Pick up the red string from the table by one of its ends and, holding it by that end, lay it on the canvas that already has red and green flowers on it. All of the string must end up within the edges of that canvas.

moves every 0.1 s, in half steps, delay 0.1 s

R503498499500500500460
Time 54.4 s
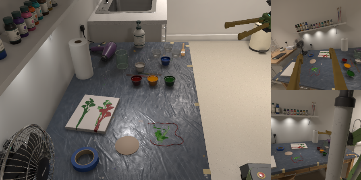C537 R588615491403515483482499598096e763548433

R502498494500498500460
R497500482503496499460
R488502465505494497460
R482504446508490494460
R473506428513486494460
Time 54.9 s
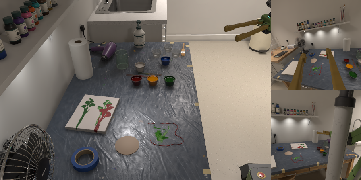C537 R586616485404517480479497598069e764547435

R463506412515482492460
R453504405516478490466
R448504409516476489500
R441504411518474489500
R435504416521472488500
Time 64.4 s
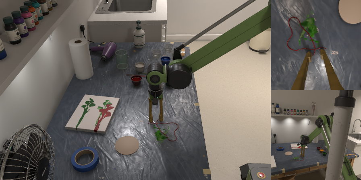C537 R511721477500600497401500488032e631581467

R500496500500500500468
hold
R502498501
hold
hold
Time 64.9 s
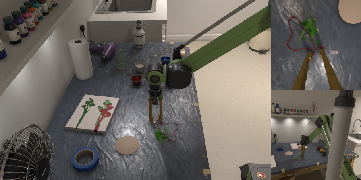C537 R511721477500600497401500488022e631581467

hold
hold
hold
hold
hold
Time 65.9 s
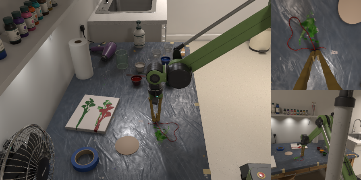C537 R511719477500600497401500488000e632581467

R502442501492510506500
R502422501487518508500
R503406499484522511500
R504394499483526513500
R505388497480528515500
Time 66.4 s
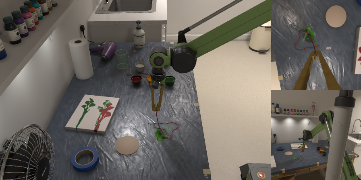C537 R511700476492599487400492502000e641572469

R503388497479528514500
R503386499478528516500
R504386499480530517500
R504388499480530515500
R504388499479528514500
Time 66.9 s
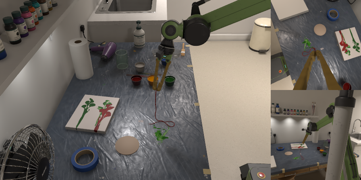C537 R512673476476594474406483529000e660558470

R502388501478528516500
R501386498480530517500
R498386499480530517500
R489388503478528516500
R479386506478528516500
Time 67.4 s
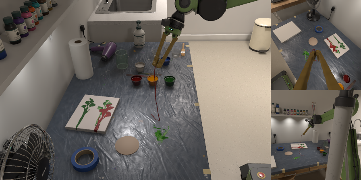C537 R512640476454582467422480559000e678548468

R468392508480528517500
R459402510480528517500
R447418514480530517500
R437434517480530517500
R429456519478528516500
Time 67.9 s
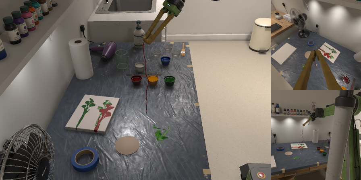C537 R500614479434568467443484581000e684546468

R419474522478528516500
R410486525480530517500
R405492526482530517500
R410496525482526515500
R415498523486522512500
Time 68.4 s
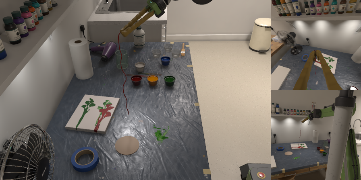C537 R479609485420554474466494594000e673551470

R424498519491514510500
R436498517496508507500
R444498516
R456498511
R465496510
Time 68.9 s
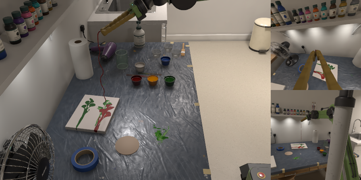C537 R458609491414547480477500597000e657560473

R474496508
R485498506
R495496503
R497496501
hold
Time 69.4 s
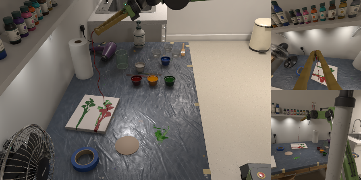C537 R452609492414547480477500597000e651564474

hold
hold
hold
hold
R503508499
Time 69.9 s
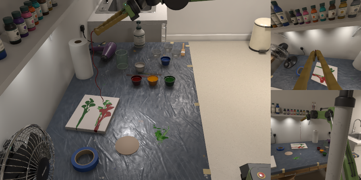C537 R452609492414547480477500597000e651564475

R501522503
R491538516
R478548529
R462558538499500497500
R449564540
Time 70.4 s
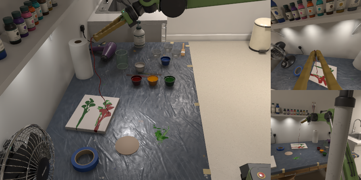C537 R448618496414547480477500597000e647567476

R440570535501500498500
R436572523
R436572502501500498500
R440572485
R451570463503502497500
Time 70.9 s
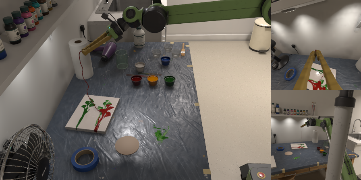C537 R431638502415549480477501597000e630586482

R466570449
R488568435501500498500
R505570432499500496500
R530564434501500496500
R548562444501500496500
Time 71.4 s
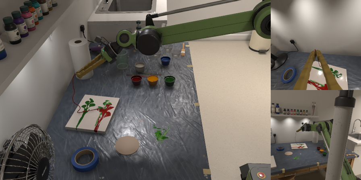C537 R425657488416551480478500597000e622595476

R563564462502500494500
R569564481
R575564503500498494500
R573562522500498494500
R562564543
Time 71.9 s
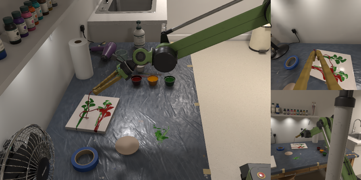C537 R444677480417553481478500597000e629585473

R551564557502500494500
R532564569
R514564574
R497566575499500496500
R480564569
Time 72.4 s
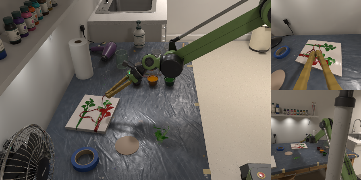C537 R453693495419555482478500597000e628588480

R468560559501500496500
R463554549
R464542532
R467532523
R475522511
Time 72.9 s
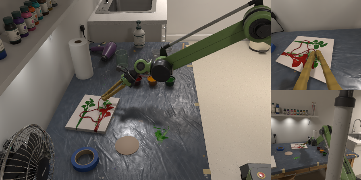C537 R445709510420557481477500597000e619605488

R485514506
R492506504
hold
hold
hold
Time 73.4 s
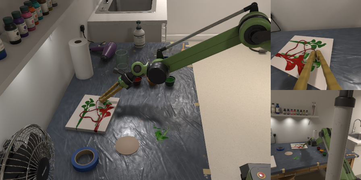C537 R441714512420557482478500597000e616611489

R503496499500500500530
hold
hold
hold
hold
hold
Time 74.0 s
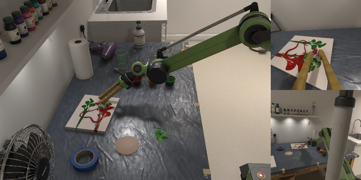C537 R441714512420557482478500597020e616611489

R500496500
R502486501
R504472499
R511452499
R518438497
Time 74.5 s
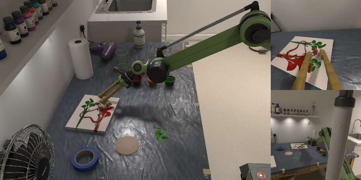C537 R441711512420557482478500597030e617609489

R533426494
R547418490
R554424490
R554438490
R547452490
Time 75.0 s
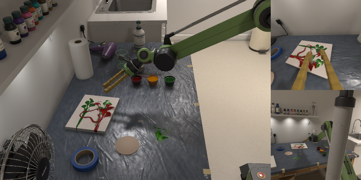C537 R450692510420557482478500598030e627592487

R540462492
R529474495
R520482496
R509490497
hold
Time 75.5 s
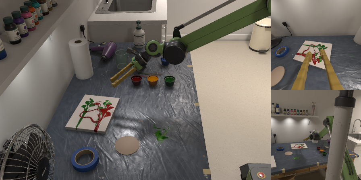C537 R460684508420557482478500598030e635581485

R502496501
hold
hold
hold
hold
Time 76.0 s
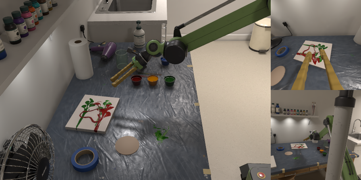C537 R460684508420557482478500597030e635581485

hold
hold
hold
hold
hold
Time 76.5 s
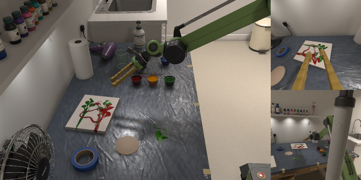C537 R460684508420557482478500597030e635581485

done
